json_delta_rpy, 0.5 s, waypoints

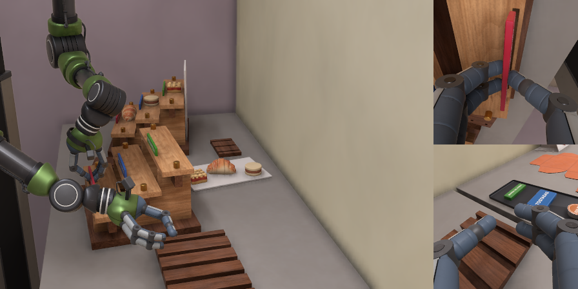R 461 -256 142, 87 -43 -26, -45 -90 -1, 21, tips 0 -20 145, 12 18 147, -12 19 147. L 180 36 127, -2 22 -97, -89 -45 -8, 0, tips 0 9 144, 12 -9 146, -12 -8 147. Base. Camera 746 -1242 753, -16 92 -37, 99 17 0

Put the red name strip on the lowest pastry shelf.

{"right": {"position": {"x": -0.3, "y": 0.5, "z": 0.4}, "rotation": {"roll": 0.0, "pitch": -0.1, "yaw": 0.0}, "thumb": {"thumb_x": 0.0, "thumb_y": -0.1, "thumb_z": 0.0}, "index": {"index_x": 0.0, "index_y": 0.6, "index_z": -0.5}, "middle": {"middle_x": 0.0, "middle_y": -0.2, "middle_z": 0.0}}, "left": {"position": {"x": -1.6, "y": 0.1, "z": -5.2}, "rotation": {"roll": 0.5, "pitch": 0.3, "yaw": -0.1}, "thumb": {"thumb_x": 0.0, "thumb_y": -18.1, "thumb_z": -9.1}, "index": {"index_x": 0.0, "index_y": 16.9, "index_z": -8.0}, "middle": {"middle_x": 0.0, "middle_y": 17.4, "middle_z": -8.3}}, "base": {"forward": -0.1, "left": -0.3, "turn_left": 0.0}}
